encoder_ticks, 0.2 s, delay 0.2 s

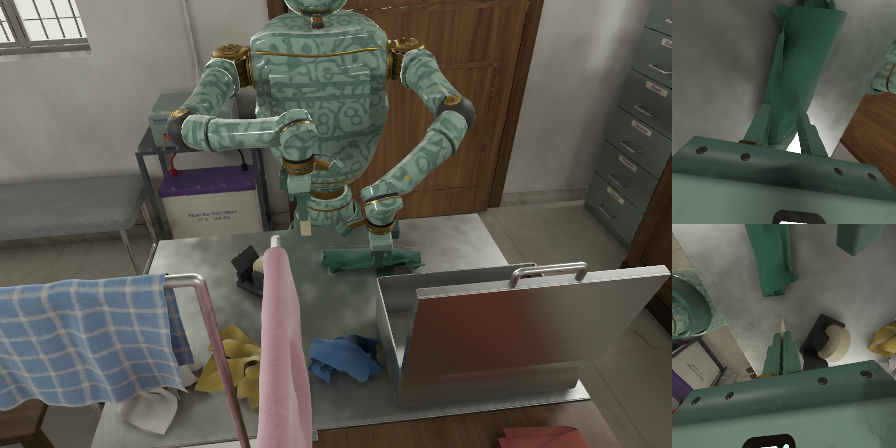R joints 89 18 -78 91 123 -122 23, 500 -49 155, 0 0 -100, 100 0 0, 2. L joints 93 18 -105 66 136 -101 -12, 519 123 46, -31 0 -95, -95 -1 31, 38. Torso joints 292. Base. Camera 1381 25 769, -81 0 -59, 3 100 -3
3066,2249,1156,3078,3445,655,2313,2,3109,2253,851,2804,3600,894,1913,38,292,0,0,2048

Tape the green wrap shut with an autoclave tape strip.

3067,2249,1156,3079,3445,655,2313,0,3096,2254,851,2807,3583,908,1910,38,292,0,0,2048
